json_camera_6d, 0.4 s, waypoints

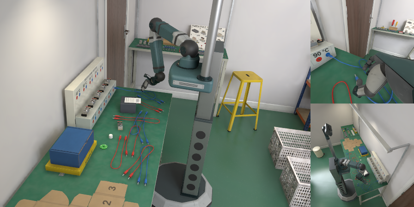R -110 -107 2212, -64 70 33, 0 -43 90, 19, tips 17 23 106, 17 71 108, 6 44 75. Base. Camera 1824, 8 -88 -47
{"arm": {"position": [-0.110, -0.107, 2.212], "rotation": [-0.771, -0.574, -0.276, -0.002, -0.431, 0.902], "gripper": 0.019, "thumb": [0.017, 0.023, 0.106], "index": [0.017, 0.071, 0.108], "middle": [0.006, 0.044, 0.075]}, "base": [0.000, 0.000, 0.000]}

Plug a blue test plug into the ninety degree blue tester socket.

{"arm": {"position": [-0.101, -0.075, 2.223], "rotation": [-0.759, -0.577, -0.302, 0.006, -0.469, 0.883], "gripper": 0.019, "thumb": [0.017, 0.023, 0.106], "index": [0.017, 0.071, 0.108], "middle": [0.006, 0.044, 0.075]}, "base": [0.000, 0.000, 0.000]}
